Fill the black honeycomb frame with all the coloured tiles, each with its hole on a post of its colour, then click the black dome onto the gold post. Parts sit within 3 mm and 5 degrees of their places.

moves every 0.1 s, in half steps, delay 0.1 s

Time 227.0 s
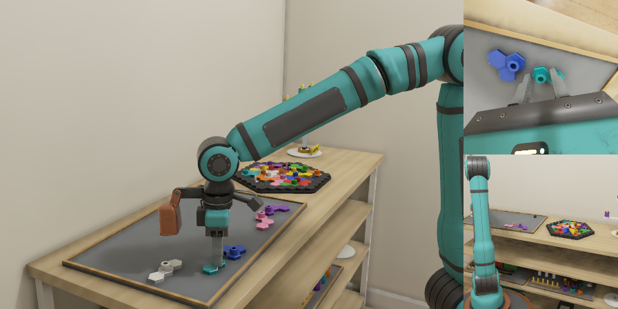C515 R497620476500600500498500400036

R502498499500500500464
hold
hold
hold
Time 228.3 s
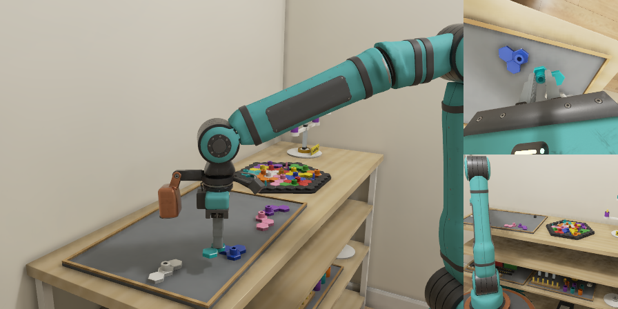C515 R498609476500600500498500400018

hold
hold
hold
R505490517
R512482536500502500500
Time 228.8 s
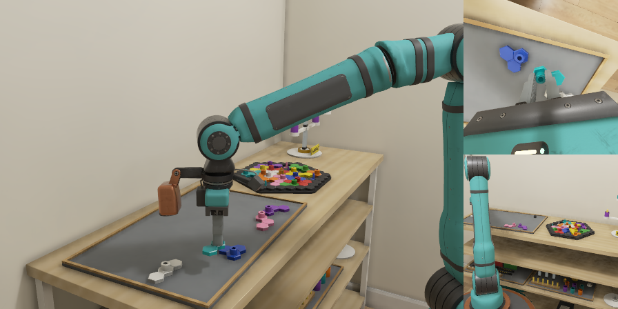C515 R498609476500600500498500400018

R521478569500508500500
R527478591500518500500
R529482596500528500500
R524488585500538500500
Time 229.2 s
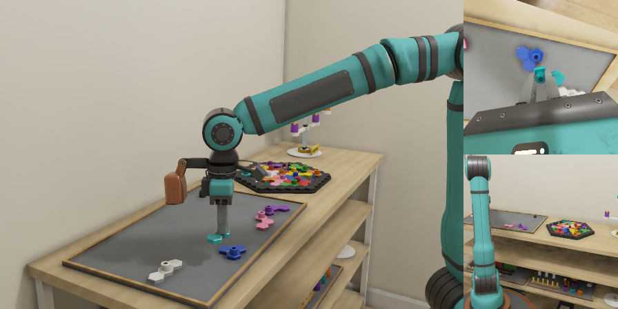C515 R501606487500600500493500400018

R519492568503542501500
R517494558503544501500
R515494550502542499500
R514496548500542500500
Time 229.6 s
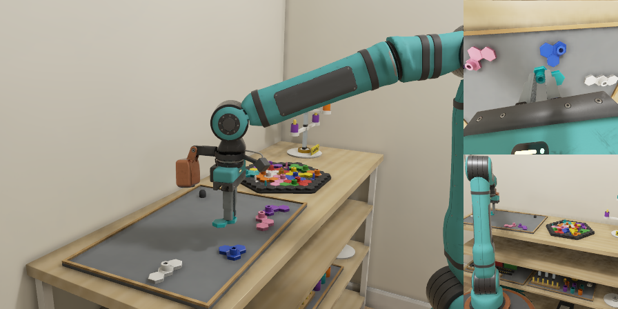C515 R504604501500600500467500406018

R514496546500542500500
R514496546500544500500
R514496546502544499500
R514496546502542499500
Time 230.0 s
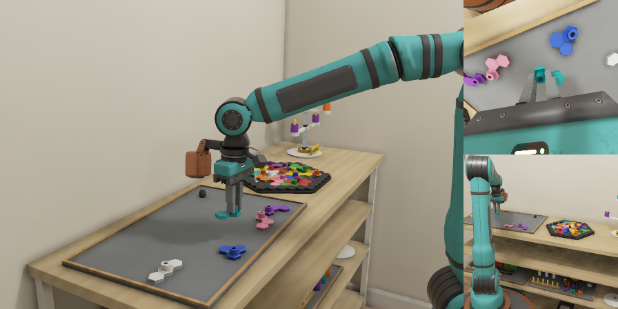C515 R507604510500600499442499419018

R516496546502542499500
R516496546500542500500
R514496548500544500500
R514496546501542502500
